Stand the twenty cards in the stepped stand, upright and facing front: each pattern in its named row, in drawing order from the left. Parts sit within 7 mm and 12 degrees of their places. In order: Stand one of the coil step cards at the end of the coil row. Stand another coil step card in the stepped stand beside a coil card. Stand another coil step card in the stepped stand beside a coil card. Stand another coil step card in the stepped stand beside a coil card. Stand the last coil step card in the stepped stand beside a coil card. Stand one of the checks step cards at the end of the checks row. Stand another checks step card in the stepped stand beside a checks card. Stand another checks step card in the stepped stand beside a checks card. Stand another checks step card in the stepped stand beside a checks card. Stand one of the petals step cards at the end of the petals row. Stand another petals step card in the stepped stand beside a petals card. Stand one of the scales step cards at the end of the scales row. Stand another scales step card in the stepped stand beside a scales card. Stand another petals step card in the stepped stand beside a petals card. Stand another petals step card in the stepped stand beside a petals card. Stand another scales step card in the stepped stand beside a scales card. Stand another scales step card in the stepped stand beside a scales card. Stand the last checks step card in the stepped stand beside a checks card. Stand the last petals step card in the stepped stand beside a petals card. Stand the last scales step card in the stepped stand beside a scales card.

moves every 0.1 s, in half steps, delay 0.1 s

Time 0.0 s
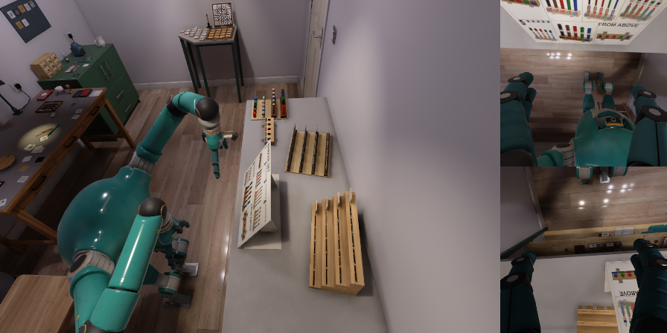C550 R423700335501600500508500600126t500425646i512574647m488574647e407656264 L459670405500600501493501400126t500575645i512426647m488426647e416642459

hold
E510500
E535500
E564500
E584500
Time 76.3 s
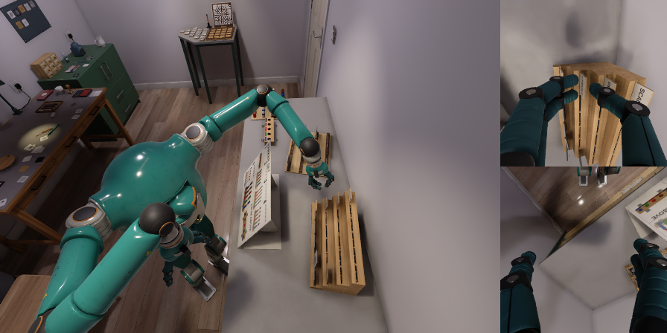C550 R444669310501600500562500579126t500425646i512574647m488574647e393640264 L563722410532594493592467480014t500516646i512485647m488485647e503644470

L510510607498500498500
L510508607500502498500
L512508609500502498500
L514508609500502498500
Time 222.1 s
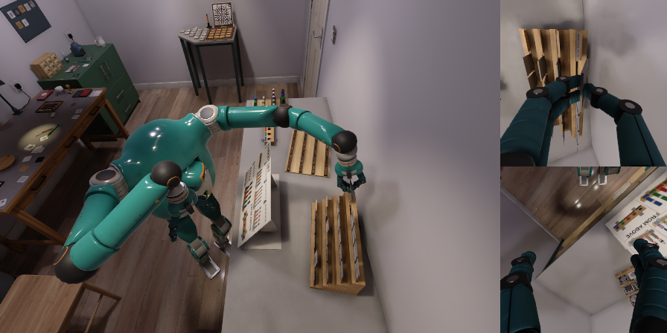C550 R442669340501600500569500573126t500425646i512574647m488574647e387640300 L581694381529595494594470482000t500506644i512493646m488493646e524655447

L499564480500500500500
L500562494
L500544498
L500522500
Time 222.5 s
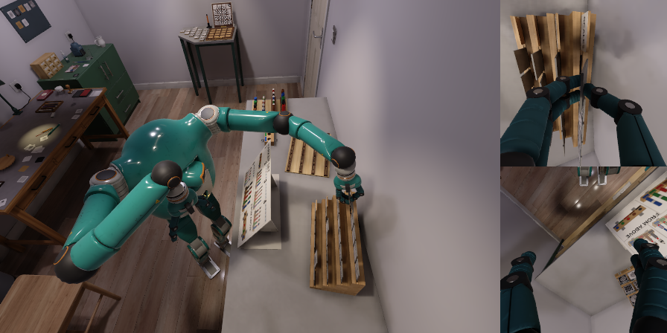C550 R442669340501600500569500573126t500425646i512574647m488574647e387640300 L580706376529596495594471482000t500506644i512493646m488493646e523660442

hold
hold
L502506502502498508500
L504514500501498512500
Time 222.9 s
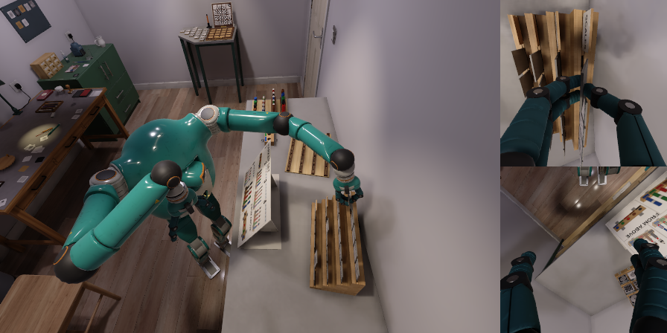C550 R442669340501600500569500573126t500425646i512574647m488574647e387640300 L580708377528596495594471482000t500506644i512493646m488493646e523661442

L502516498500500508500
L500514500500500504500
L500516502
L502516500t500476486i500525486m500524487
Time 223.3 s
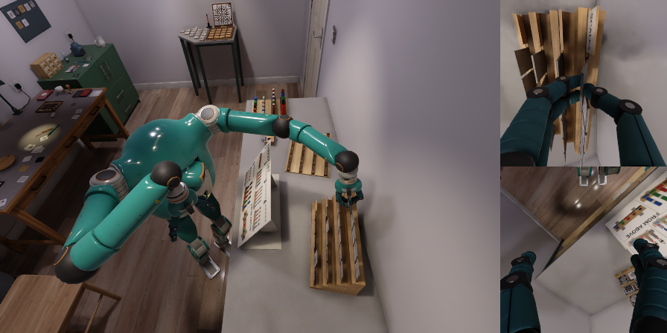C550 R442669340501600500569500573126t500425646i512574647m488574647e387640300 L581711377523597495596477482000t500506644i512493646m488493646e522662439

L508512498
L514506497
L518508495
L518510497
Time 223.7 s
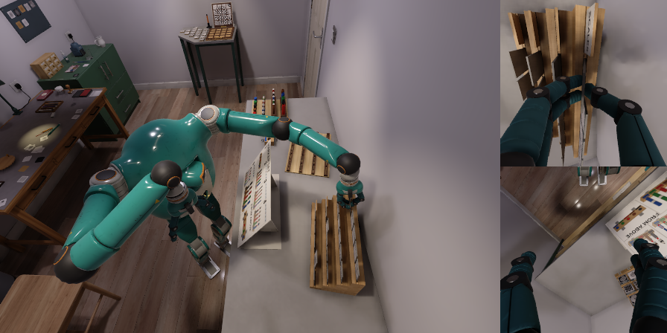C550 R442669340501600500569500573126t500425646i512574647m488574647e387640300 L582713376523597495596477482000t500507644i512493646m488493646e522663437

L512506499500500498500
hold
hold
hold
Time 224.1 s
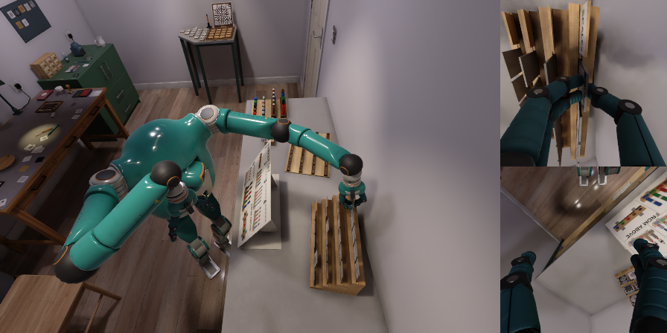C550 R442669340501600500569500573126t500425646i512574647m488574647e387640300 L584714376523597495596477482000t500507645i512493646m488493646e521663434

L500504500t500486493i500512494m500512494
L500502502t500499500i500501500m500501500
Lt500501500i500499500m500499500
Lt500502500i500497500m500497500
L500500502t500503499i500496500m500496500
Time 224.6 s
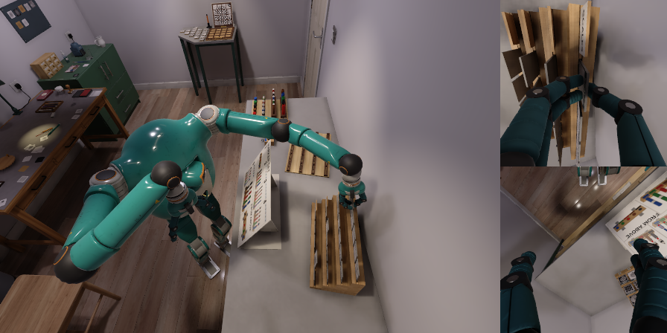C550 R442669340501600500569500573126t500425646i512574647m488574647e387640300 L584714376523597495595476482000t500509646i512492647m488492646e521663435

L500492500t500505499i500494500m500494500
L500478500t500506500i500495500m500495500
L498464500t500504500
L496442500498494500500
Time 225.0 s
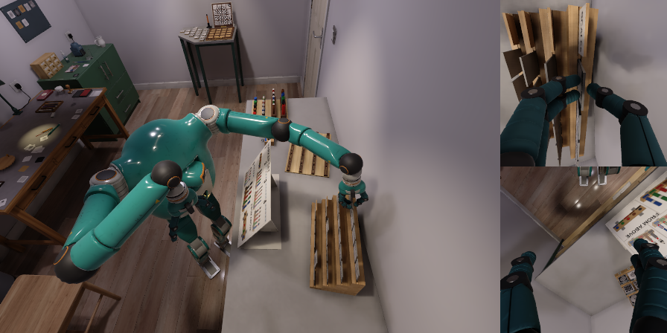C550 R442669340501600500569500573126t500425646i512574647m488574647e387640300 L584712376523597495595476482010t500514645i512487646m488487646e521662435

L490424497496488500500
L474418493492480500500
L459424488488472499500t500505500i500495500m500495500
L445434483488468499500t500513500i500486500m500486500
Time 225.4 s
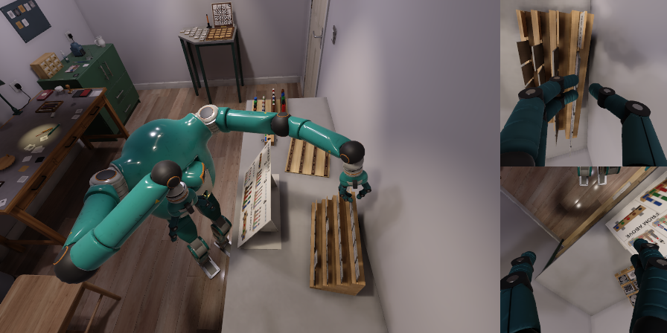C550 R442669340501600500569500573126t500425646i512574647m488574647e387640300 L582697375524597494597475492013t500516645i512485646m488486646e521655436

L433444480488468499500t500520500i500479500m500479500
L425456476488466499500
L421462476488466499500t500510500
L419470474488466499500m500496500
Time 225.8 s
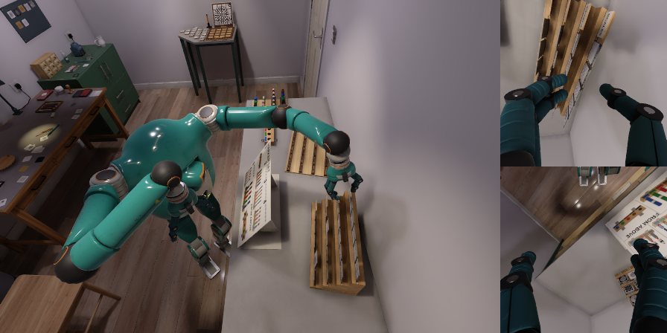C550 R442669340501600500569500573126t500425646i512574647m488574647e387640300 L568684371528596491595474518048t500533645i512468647m488468647e522651441

L419474476486466499500
L415480473486466499500
L415482473488468499500e494478492
L415484471488468499500e491466487
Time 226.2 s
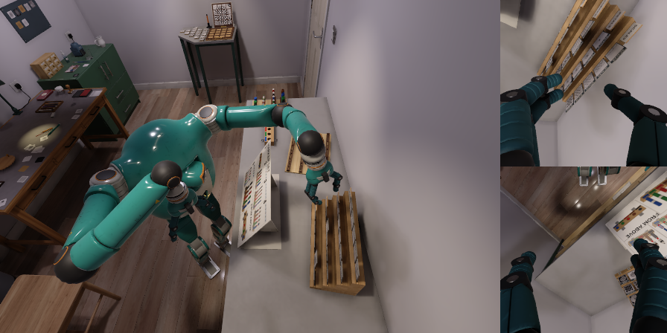C550 R442669340501600500569500573126t500425646i512574647m488574647e387640300 L550678365532594489587476544055t500537645i512464647m488464646e522650441

L415486473486466499500e487462485
L417490474488468499500e485470477
L425492476490470499500e485472475
L443498481492478502500e487474479
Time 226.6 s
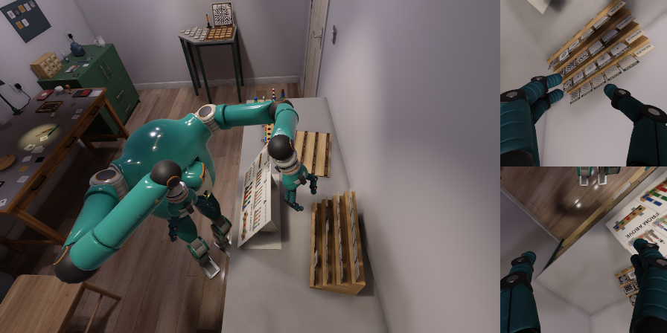C550 R442669340501600500569500573126t500425646i512574647m488574647e387640300 L531675360536592488573480565055t500537645i512464647m488464646e519642438

L465496488494486502500e491482489
L482496495
L494502500500498500500
hold
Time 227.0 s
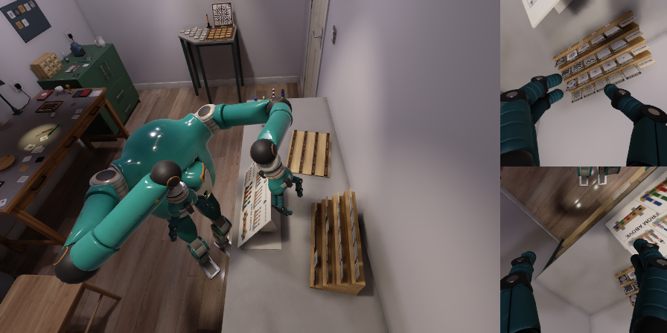C550 R442669340501600500569500573126t500425646i512574647m488574647e387640300 L522674357537592488565483574055t500537645i512464647m488464646e517638435

hold
hold
hold
hold
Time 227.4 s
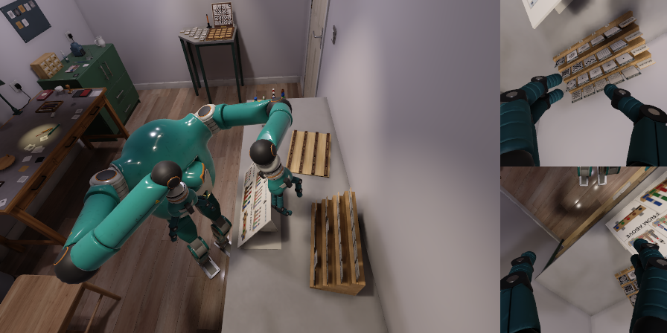C550 R442669340501600500569500573126t500425646i512574647m488574647e387640300 L522674357538592489565483574055t500537645i512464647m488464646e517638435

hold
hold
hold
hold
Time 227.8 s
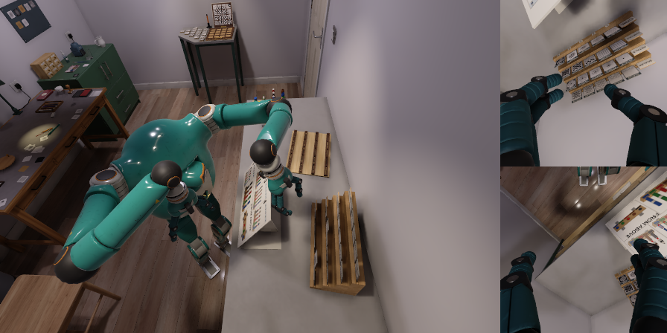C550 R442669340501600500569500573126t500425646i512574647m488574647e387640300 L522674357538592489565483574055t500537645i512464647m488464646e517638435

done
